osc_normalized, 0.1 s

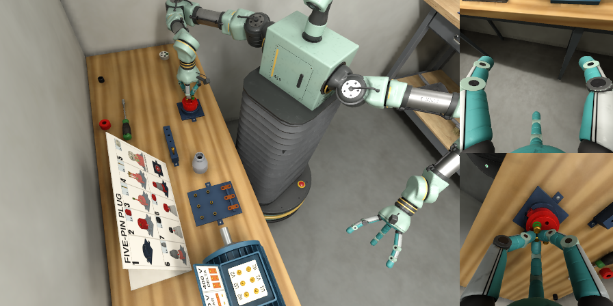R 316 -321 89, 2 1 -100, 96 -28 2, 4, tips 0 -9 146, 9 5 146, -9 5 145. L 296 575 68, 76 3 -65, 24 -94 24, 142, tips 0 82 147, 71 -41 147, -71 -41 147. Base. Camera 849 401 992, -42 -36 -84, -72 70 6

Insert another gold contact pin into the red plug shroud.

[-0.001, -0.001, -0.004, 0.000, 0.000, 0.000, 1.00, 0.000, -0.032, 0.023, 0.041, 0.021, 0.025, -0.041, 0.021, 0.032, 0.000, 0.000, 0.000, 0.000, 0.000, 0.000, -1.00, 0.000, 0.000, 0.000, 0.000, 0.000, 0.000, 0.000, 0.000, 0.000, 0.000, 0.000, 0.000]
